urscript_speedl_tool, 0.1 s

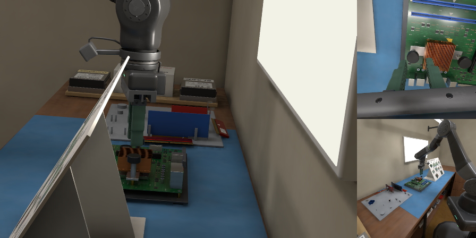R -53 301 998, 0 100 0, -20 0 98, 31. Base. Camera 1171, 2 26 97, 100 -7 0

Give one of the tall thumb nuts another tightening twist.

speedl(in_tool([-0.027, 0.051, -0.020, 0.02, -0.07, -1.75]), a=5)
rq_move(173)
set_base([0.000, 0.000, 0.00])
